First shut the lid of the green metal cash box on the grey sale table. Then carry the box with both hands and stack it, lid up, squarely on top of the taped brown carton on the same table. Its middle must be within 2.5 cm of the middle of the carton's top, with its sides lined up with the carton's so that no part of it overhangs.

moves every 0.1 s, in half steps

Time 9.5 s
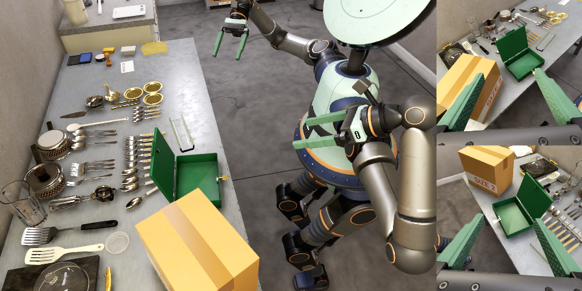C545 R499648513467553422409505541080e559669583 L540629388425553539549505587080e589658329

hold
hold
L501500506501502498500
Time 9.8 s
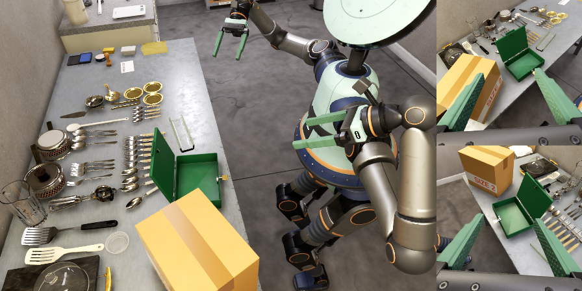C545 R499648513467553422409505541080e559669583 L540629388425553539549505587080e589658329

L502502511505506496500
L504504519508510496500
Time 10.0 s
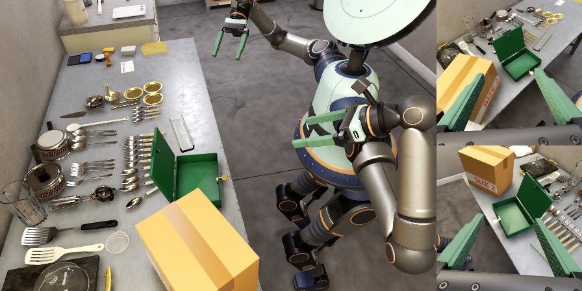C545 R499648513467553422409505541080e559669583 L540629390427554543552502586080e589658329

L505504528510516492500
L510502536514520490500
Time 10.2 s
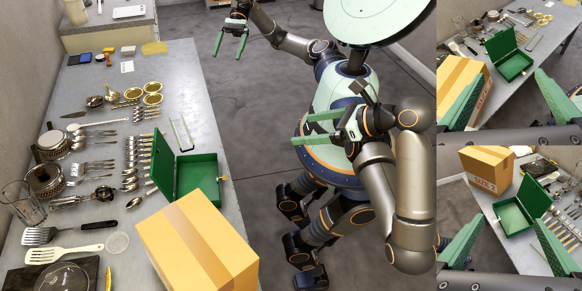C545 R499648513467553422409505541080e559669583 L541630393432554550557497582080e589658329

L513500541517522490500
L517498546521526487500
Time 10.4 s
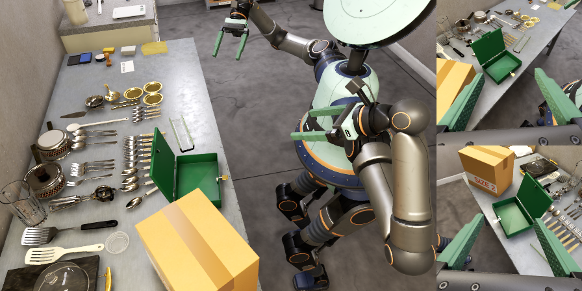C545 R499648513467553422409505541080e559669583 L543630398439553559564489576080e589659329

L521494551526528484500e490512500
L528488555531530480500e487512501
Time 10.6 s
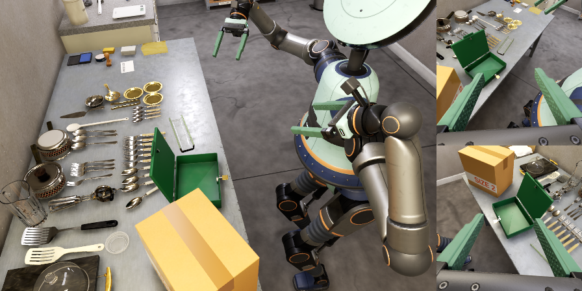C545 R499647513467553422409505541080e559669583 L545629402447551567569480570080e588660329

L533478554535534478500e487512501
L535468551539534476500e490514500
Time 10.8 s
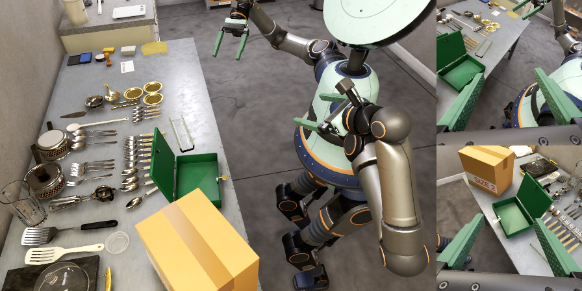C545 R499648513467553422409505541080e559669583 L548627409461546580575465557080e587661329

L534456545545534473500e488512504
L534444538550536469500e491516503
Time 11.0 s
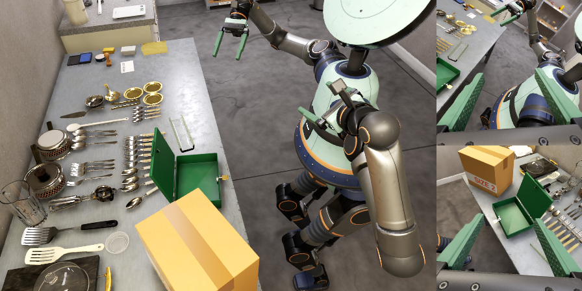C545 R499647513467553422409505541080e559669583 L553621415480531593576445535080e585662329

L531430529554536464500e486516503
L521420515557532459500e482518505
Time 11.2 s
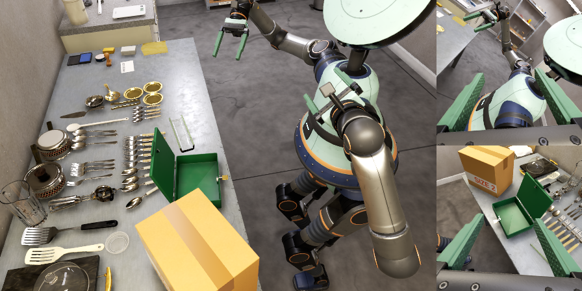C545 R499648513467553422409505541080e559669583 L557613418496513599570430512080e584664329

L509410501558530455500e483518503
L490402486562530448500e479516505
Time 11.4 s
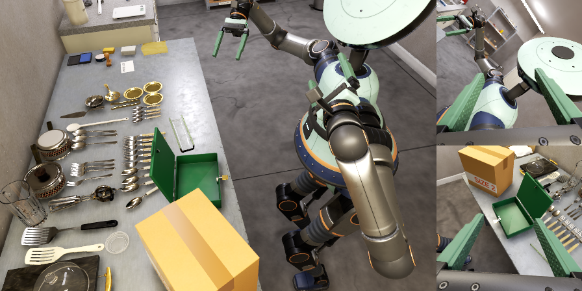C545 R499647513467553422409505541080e559669583 L557602417508490599555418487080e582666330

L467402470563528444500
L442410458563524436500
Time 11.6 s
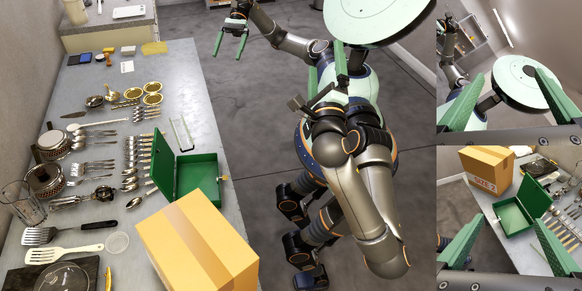C545 R499648513467553422409505541080e559669583 L552592414513465593533413463080e580667330

L412420447563522429500
L384440443558520426500
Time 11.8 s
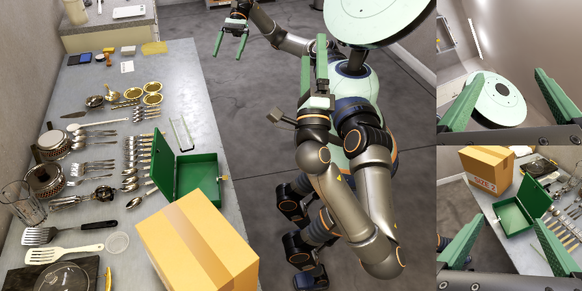C545 R499648513467553422409505541080e559669583 L542583408508442581505419442080e579669331

L357466443555520419500
L337498451550518413500e470520511
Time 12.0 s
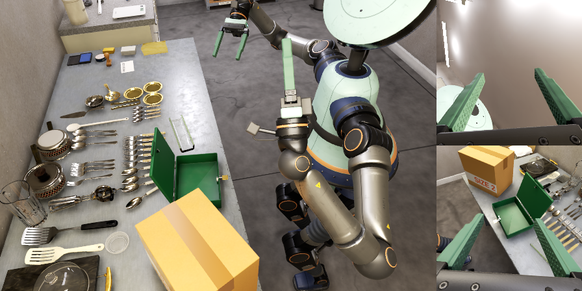C545 R499648513467553422409505542080e559669583 L530581403497430572484430431080e575671332

L323532464543516408500e477514509
L318566482536514408500e474512509
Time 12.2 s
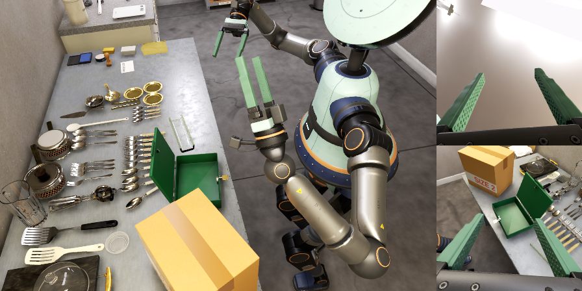C545 R499648513467553422409505542080e559669583 L510584400476424560457452423080e573673333

L325596504525508413500e467514513
L334620527512502416500e460514516
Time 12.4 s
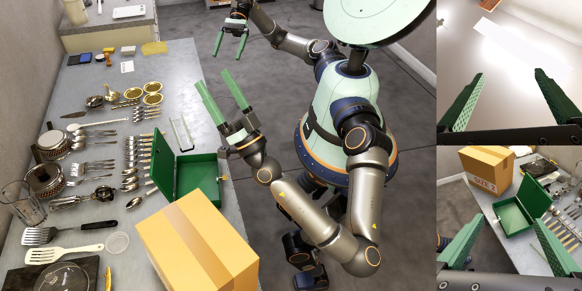C545 R499648513467553422409505542080e559669583 L486597401448434554440482422080e569674334

L356632554495498426500
L384634578474496439500e441506525
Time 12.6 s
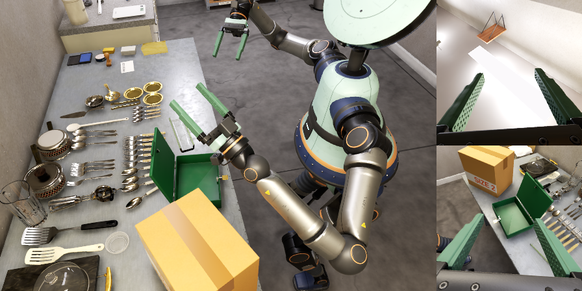C545 R499648513467553422409505542080e559669583 L471612409433452557438495422080e563676337

L413622591456496455500e438494528
L439612599442498468500
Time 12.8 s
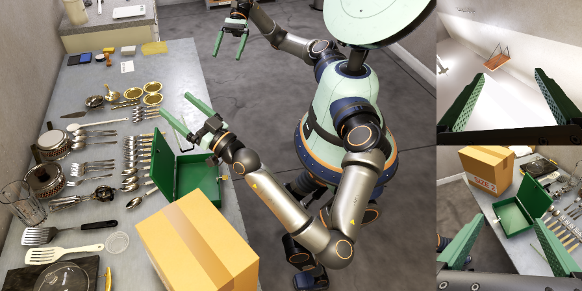C545 R499648513467553422409505542080e559669583 L463625420427474563437489423080e557675340

L460602601434502476500
L475594597428506485500
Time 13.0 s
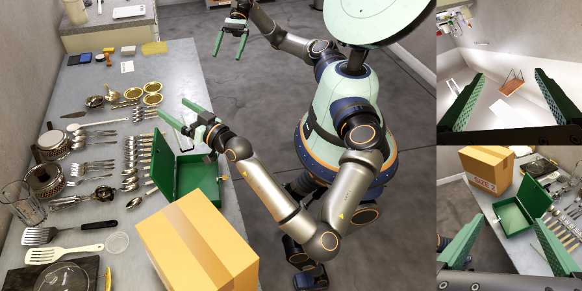C545 R499648513467553422409505542080e559669583 L459636431427496568435475429080e549673344

L491586584426510491500
L504584573422514493500
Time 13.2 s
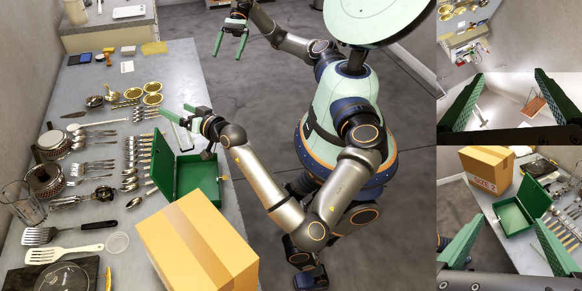C545 R499648513467553422409505542080e559669583 L459646440430518569431458441080e543669348

L511580558423516496500
L517576543423516496500e455450537
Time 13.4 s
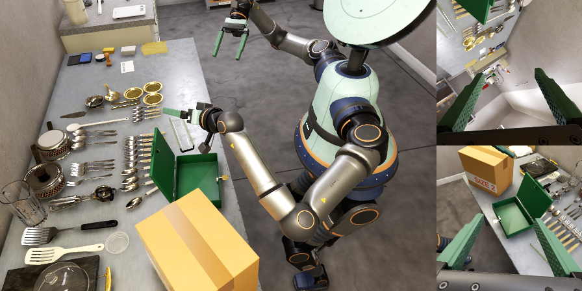C545 R499648513467553422409505542080e559669583 L460652445434533567428446456080e537664352

L521568526426516495500e463444533
L522556510429518497500e467446533
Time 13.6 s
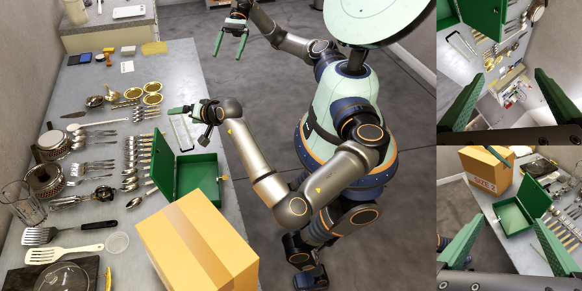C545 R499648513467553422409505541080e559669583 L463662448439556556425436483080e533658356

L521548497432518497500e473446535
L519538486436514498500e480450530
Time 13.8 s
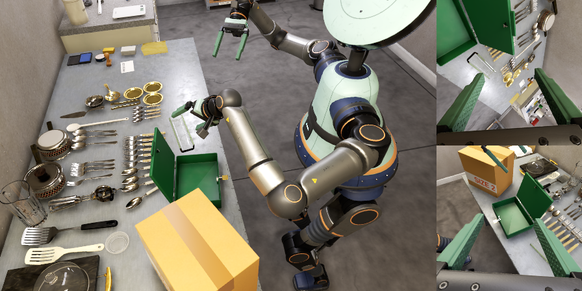C545 R499648513467553422409505541080e559669583 L465667447442569544425434505080e530652360

L519528479441514498500e484450530
L516520472446512497500e489450526
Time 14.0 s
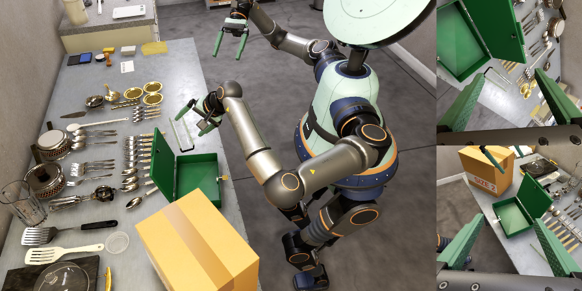C545 R499648513467553422409505541080e559669583 L467670444444577530426437523080e528647363

L514514469451510498500e492456526
L513506470456508497500
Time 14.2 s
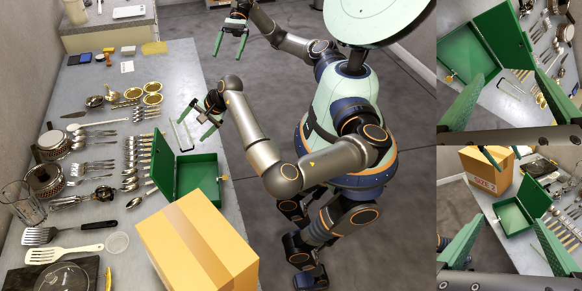C545 R499648513467553422409505541080e559669583 L468671442445581521426441533080e528642365

L512502472462506496500
L508498474468504497500
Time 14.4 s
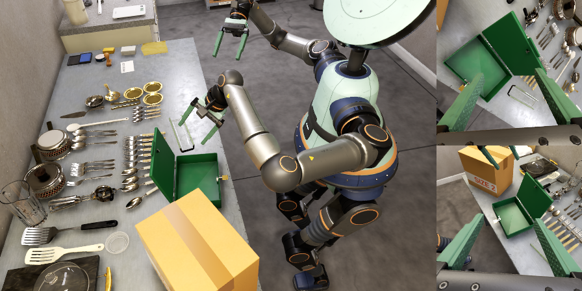C545 R499648513467553422409505541080e559669583 L470671438447584507427450546080e527639368

L509498477474504499500e500476510
L507496483481502499500e502478508
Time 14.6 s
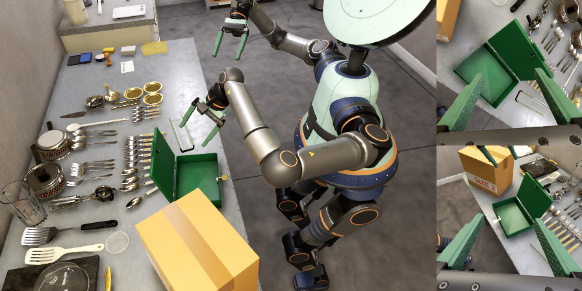C545 R499648513467553422409505541080e559669583 L470670435446584500427454551080e527636369

L505498489487502498500e500486507
L501500496
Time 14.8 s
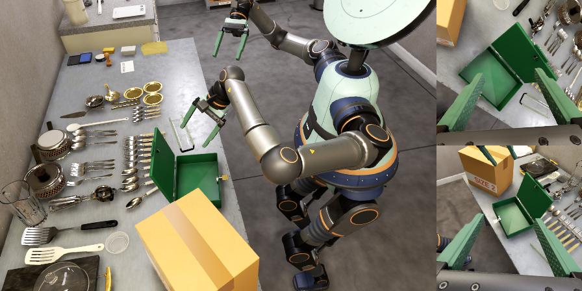C545 R499648513467553422409505541080e559669583 L471670435447585497428457553080e527635370

hold
hold
hold
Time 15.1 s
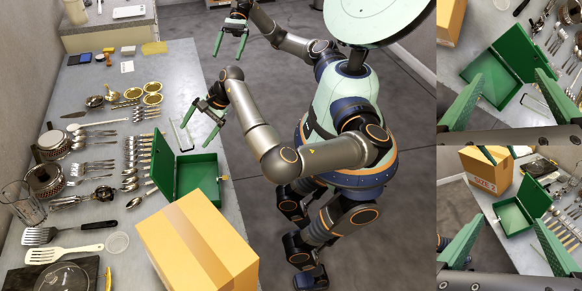C545 R499648513467553422409505541080e559669583 L471670434447585497427457553080e527634370

L488514497
L471530492
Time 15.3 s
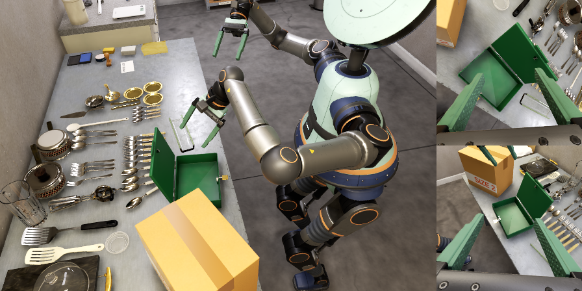C545 R499648513467553422409505541080e559669583 L470671434447585497427456553080e527635370

L454546490
L443556488
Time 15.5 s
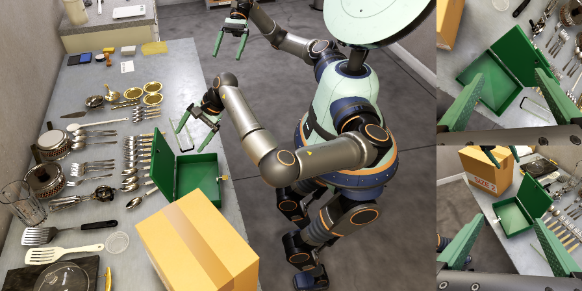C545 R499648513467553422409505541080e559669583 L465676433447585497427457553080e526638370

L434562486
L429560487
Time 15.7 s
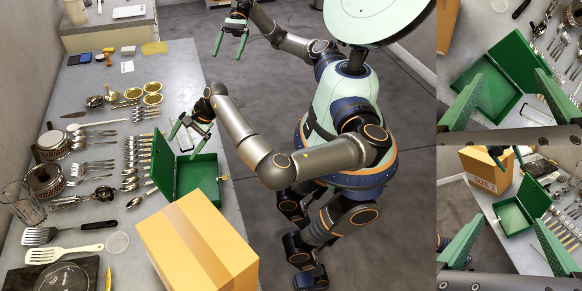C545 R499648513467553422409505541080e559669583 L458683432447585497427457553080e524642371

L427552489
L432538493
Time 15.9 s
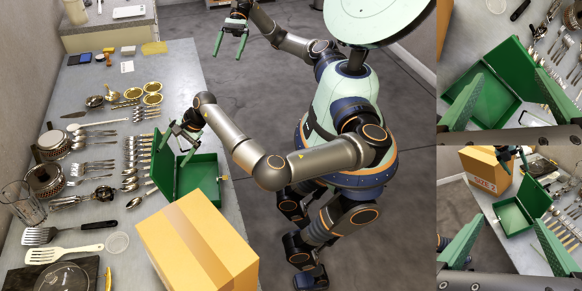C545 R499648513467553422409505542080e559669583 L450689431448585497427457553080e523645374

L447524495
L461514497
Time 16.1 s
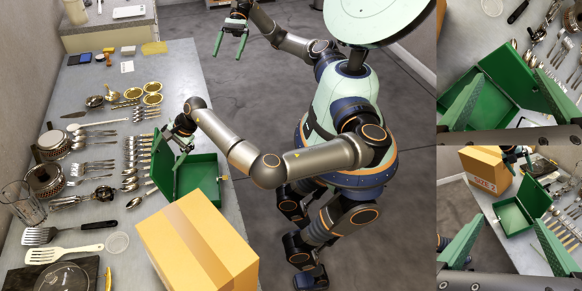C545 R499648513467553422409505542080e559669583 L444692430448585497427457553080e521647377

L479506498
hold
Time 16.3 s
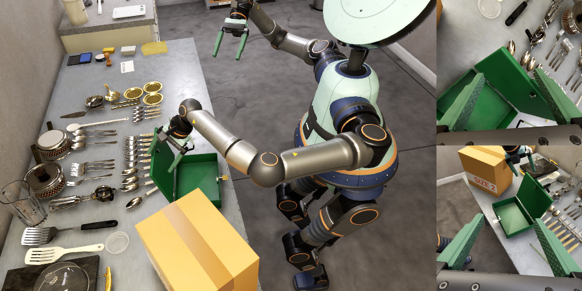C545 R499648513467553422409505541080e559669583 L441693430447585497427457554080e521648379

hold
hold
L490516500e498498506
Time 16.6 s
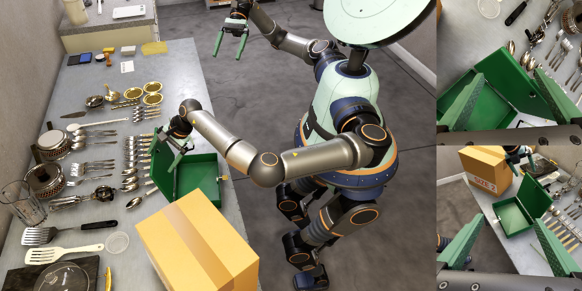C545 R499648513467553422409505541080e559669583 L441693430447585497428457554080e521648378

L477534501e495508514
L468544505
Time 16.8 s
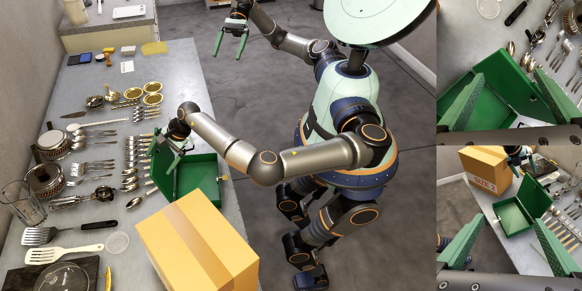C545 R499648513467553422409505541080e559669583 L439696430447585497427457553080e520648380

L472548505500502500500
L502536504501502503500
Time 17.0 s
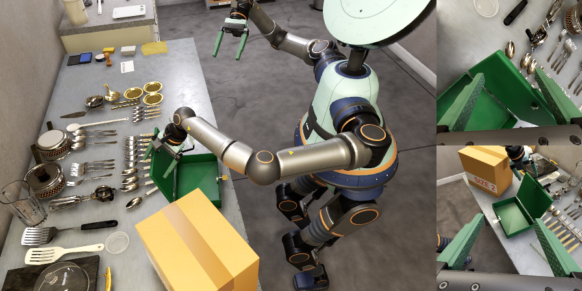C545 R499648513467553422409505541080e559669583 L435702431447585497428457554080e519651383

L537522503498500506500
L558506503499500509500
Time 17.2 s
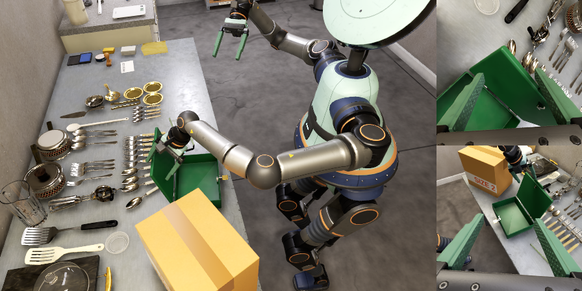C545 R499648513467553422409505541080e559669583 L437703431446584498429456554080e520652379

L571502505499500509500
L575502503499500509500
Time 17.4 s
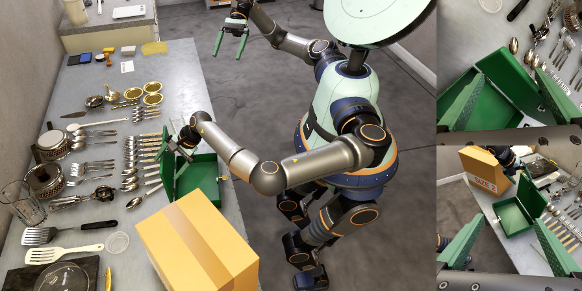C545 R499648513467553422409505541080e559669583 L446703432441581497431452554080e522652374

L577504504498500511500
L579514505498500513500
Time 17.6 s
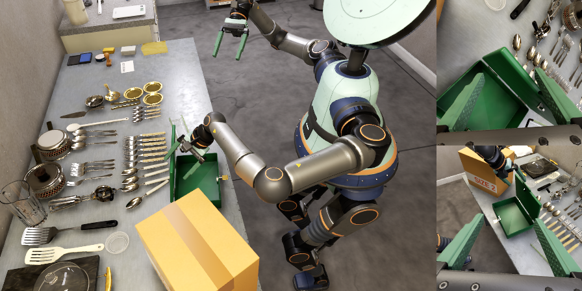C545 R499648513467553422409505541080e559669583 L455703432438578497433449554080e524653369

L577528504498500513500
L571544503498500511500
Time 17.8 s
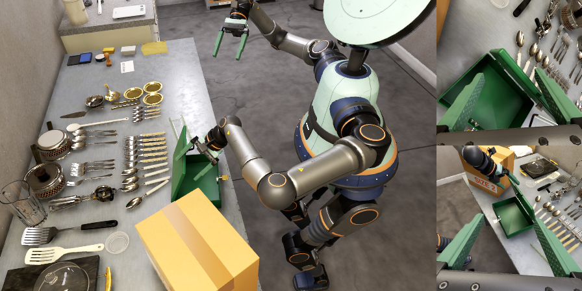C545 R499648513467553422409505541080e559669583 L464706433434575497436445554080e526655366

R498502499 L565556504499500509500e507526490
R495518494499506497500 L557562505499500509500
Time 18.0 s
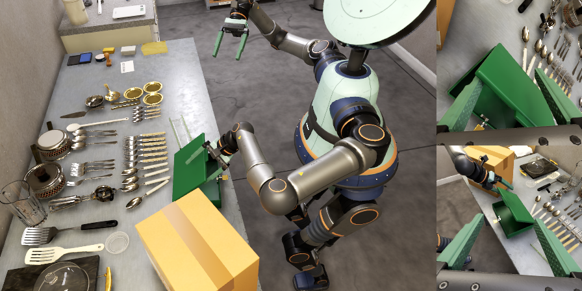C545 R499648513467553422409505541080e559669583 L471712433431572497439443555080e527658365

R490536486499512494500 L547560503499498509500
R486556478498516489500 L539556503498500506500
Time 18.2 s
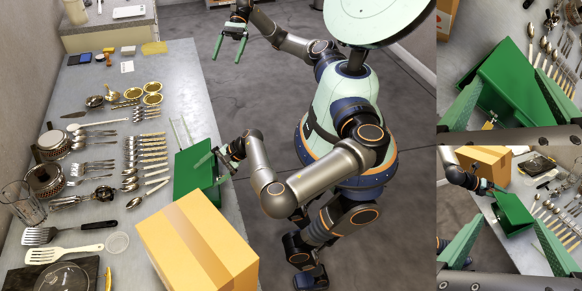C545 R498651511465554423411507545080e561671584 L477719433428570497440441554080e527662365

R482574470497522486500 L535550502498500506500
R477586467497526486500 L533536501499500504500
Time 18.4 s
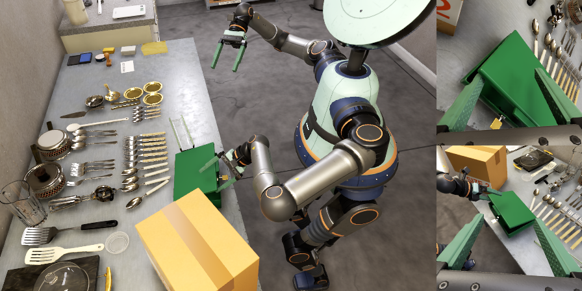C545 R495659508462555426416512552080e563673584 L480725433427568497442440555080e527666366

R474594463497528483500 L532520503
R476596461497530483500 L528488502498506499500
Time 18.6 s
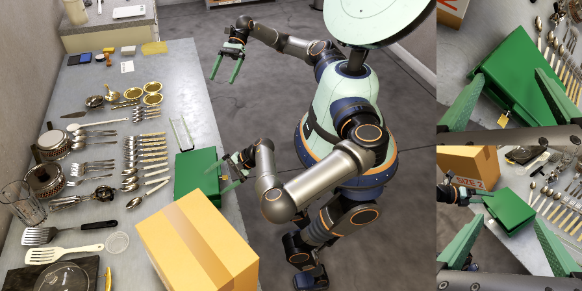C545 R492670504458557429423518561080e564675584 L484727433426567497442439555080e528668366

R474594463497530483500 L520464506496512495500
R474596463497530483500 L500464510495518489500
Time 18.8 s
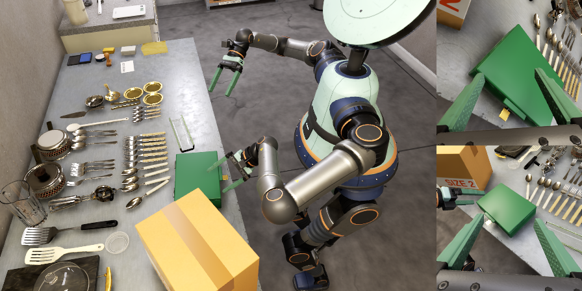C545 R490680500454559433431524569080e564679583 L486723434427568499444441558080e528666364

R474594463497530483500 L481478514495524487500
R476594461497528483500 L467492513496528485500e506462485
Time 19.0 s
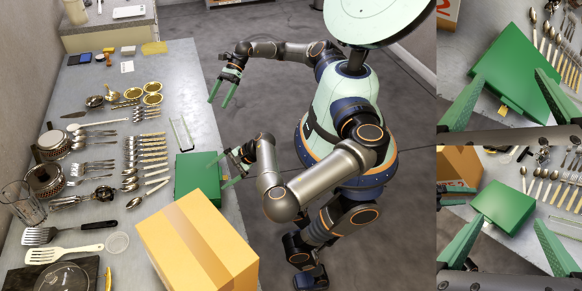C545 R487691496450561438441529575080e562683580 L485721435430572504447445564080e528662363

R474592463499526484500 L461502514496530485500
R470586465499522487500 L459508506494530484500
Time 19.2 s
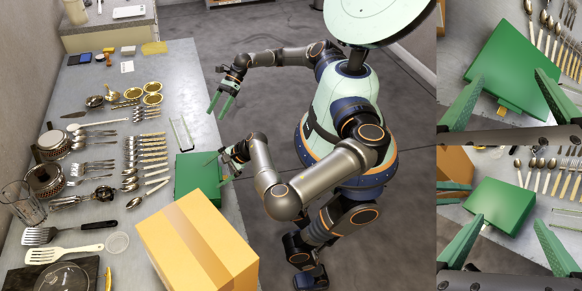C545 R484701492448563442451533580080e559688576 L480721437435576510451449571080e529658362

R468582461500518490500 L460512495494530484500
R467572460499512494500 L461514478495530487500
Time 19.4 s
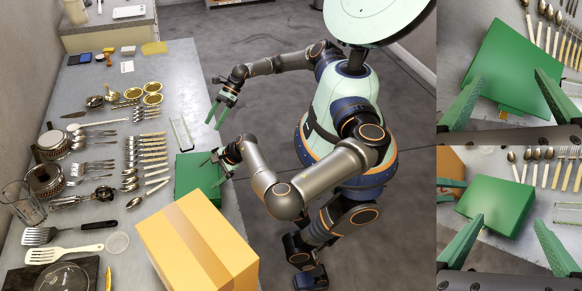C545 R480710487447565445458536583080e557694571 L476722437442580515457454577080e529656361

R466566462499508497500 L465518466495532487500
R464558464 L468518459495530487500
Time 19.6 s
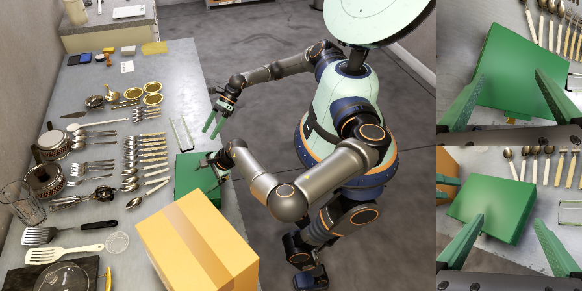C545 R476717483446566447461537584080e555698565 L472724433448583519464458583080e531655358

R466550465 L471518458496526488500
R473540472 L476514464497520491500
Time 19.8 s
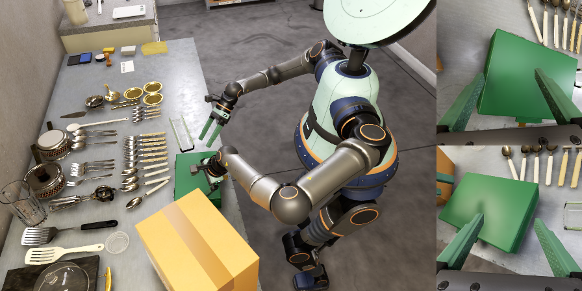C545 R472723479446566447461537585080e553701561 L468726429454586523470461587080e533654356

R481528482 L484510474497514493500
R491514492 L493504488
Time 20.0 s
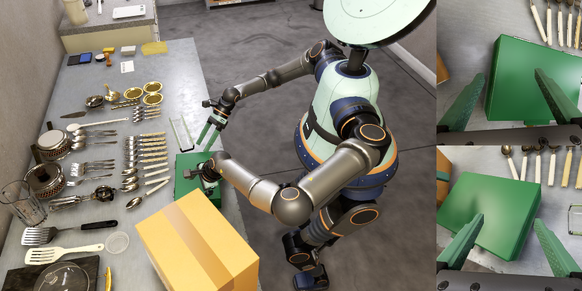C545 R470726477446566447461537585080e551703558 L467727426457587524473462589080e533654356

L498502496
hold
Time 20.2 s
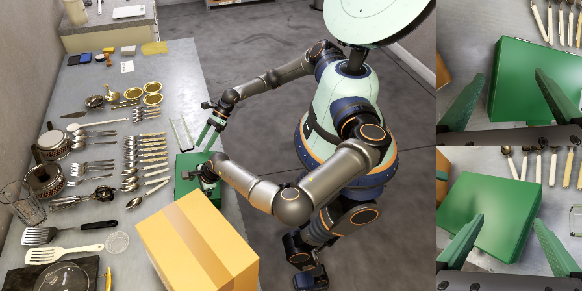C545 R470727476446566447461537585080e551703558 L466728425458587524475463589080e533654356

hold
R498516499 L501516503
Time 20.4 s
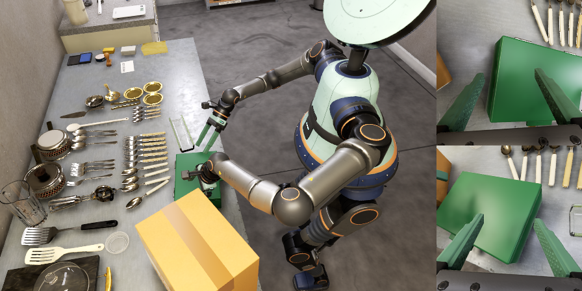C545 R470727476446566447461537585080e551703558 L466728425458587524475463589080e533654356

R499532497 L501534506
R501540496 L500542507
